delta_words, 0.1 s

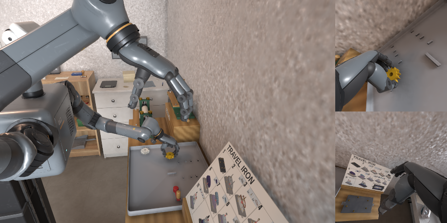R -17 185 405, 0 100 0, 98 0 -21, 96, tips 17 -13 122, 29 106 123, 6 107 125, -18 107 121. L 18 736 952, 0 100 1, -98 0 -21, 36, tips 15 -22 123, 26 -77 125, 6 -72 124, -13 -41 57. Base. Camera 775, 0 44 90, 100 -1 0

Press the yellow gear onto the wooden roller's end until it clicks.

R right 0t500500500r500500500 L left 8 up 18 away 8 tipaway 5 cw 1 tipleft 1 close 14t508458482i498528492m500520493r500500500 B500500500
